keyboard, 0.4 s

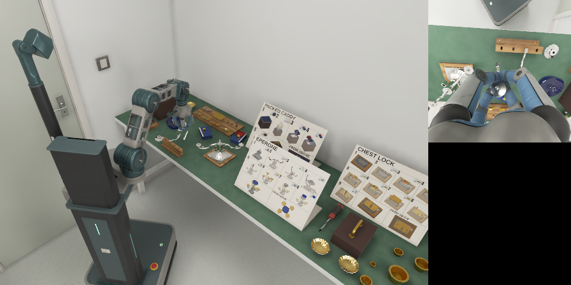R -177 1020 1448, -1 100 1, -6 -1 100, 0, tips 0 -6 157, 11 0 158, 0 6 158, -11 0 155. Base. Camera 2001, 0 62 79, 100 0 0

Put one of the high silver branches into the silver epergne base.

> a19 f3 s12 e2
